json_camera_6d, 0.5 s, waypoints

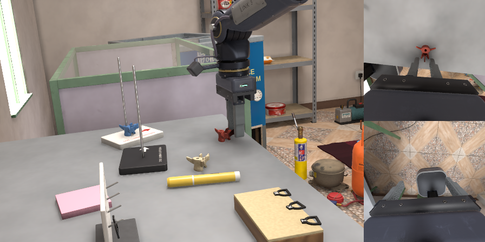R 470 -95 824, 8 96 26, 94 -16 30, 110. L 119 18 937, 8 96 26, -23 -24 94, 28. Camera 294, -8 -96 -26
{"right": {"position": [0.470, -0.095, 0.824], "rotation": [-0.334, -0.220, 0.916, 0.939, -0.164, 0.303], "gripper": 0.110}, "left": {"position": [0.119, 0.018, 0.937], "rotation": [-0.970, 0.131, -0.207, -0.233, -0.236, 0.943], "gripper": 0.028}}

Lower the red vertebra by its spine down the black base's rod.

{"right": {"position": [0.470, -0.095, 0.824], "rotation": [-0.335, -0.219, 0.916, 0.938, -0.165, 0.304], "gripper": 0.110}, "left": {"position": [0.118, 0.021, 0.936], "rotation": [-0.903, -0.305, -0.303, -0.235, -0.239, 0.942], "gripper": 0.028}}
